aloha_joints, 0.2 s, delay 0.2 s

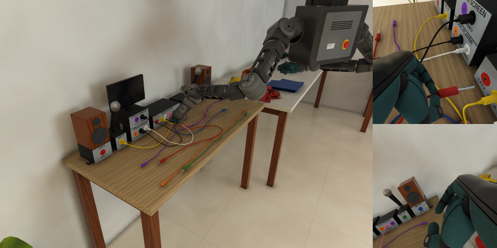R joints -33 46 -12 134 67 -14 27, 345 -98 248, 8 89 -44, 99 -2 15, 9, tips 18 30 106, 18 64 108, 7 43 75, -10 40 66. L joints -34 41 26 93 13 -63 130, 299 714 70, 51 10 -85, 52 -83 21, 0, tips 18 -36 106, 19 -53 108, 7 -44 66, -10 -42 59. Torso joints 491. Base. Camera -918 1194 726, 81 -37 -46, -42 -91 -1
[-0.598, 0.723, 0.451, 1.615, 0.234, -1.099, 2.271, 0.00, 0.018, -0.036, 0.106, 0.019, -0.053, 0.108, 0.007, -0.044, 0.066, -0.010, -0.042, 0.059, -0.570, 0.807, -0.214, 2.341, 1.167, -0.252, 0.466, 0.09, 0.018, 0.030, 0.106, 0.018, 0.064, 0.108, 0.007, 0.043, 0.075, -0.010, 0.040, 0.066, 0.491, 0.000, 0.000, 0.000]

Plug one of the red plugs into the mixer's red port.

[-0.397, 0.755, 0.339, 1.363, 0.219, -1.043, 2.268, 0.00, 0.018, -0.040, 0.104, 0.019, -0.050, 0.106, 0.006, -0.044, 0.065, -0.010, -0.043, 0.057, -0.571, 0.806, -0.212, 2.342, 1.164, -0.255, 0.468, 0.09, 0.018, 0.030, 0.106, 0.017, 0.064, 0.108, 0.007, 0.043, 0.075, -0.010, 0.040, 0.066, 0.491, 0.000, 0.000, 0.000]
